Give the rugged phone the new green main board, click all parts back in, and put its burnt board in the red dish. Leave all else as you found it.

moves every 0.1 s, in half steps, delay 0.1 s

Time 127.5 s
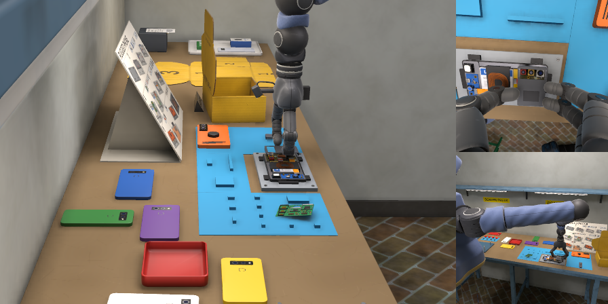C519 R542647676500600500494500600040t500467659i515530660m485530660e631507708

R502492502
R501490508
R503488524
R506490540
R508492557
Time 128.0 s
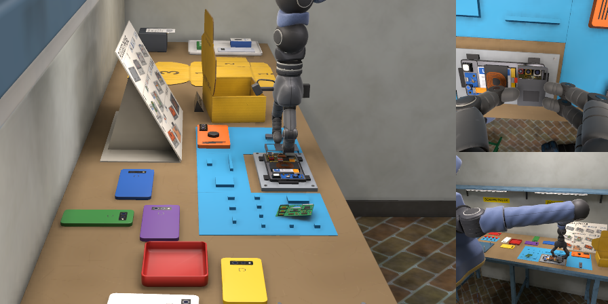C519 R542645680500600500494500600040t500467659i515530660m485530660e633507710

R510494569
R509496581
R510500583e517502508
R509514576
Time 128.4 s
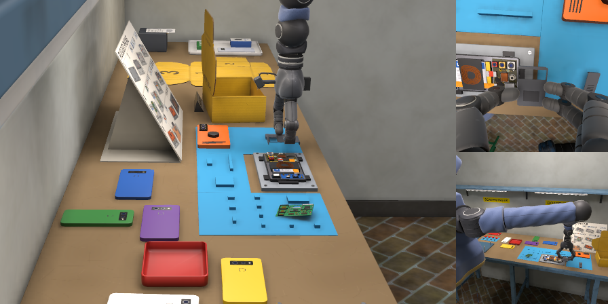C519 R544645695500600499494501600040t500467659i515530660m485530660e639507712

R506526558
R504534532
R502530512
R502520500
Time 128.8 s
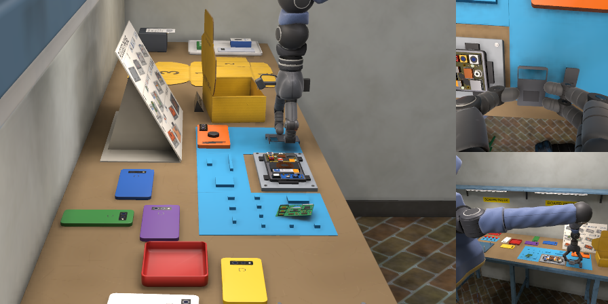C519 R545651706500600499494501600040t500467659i515530660m485530660e639510712

R504512497
R502504498
hold
hold
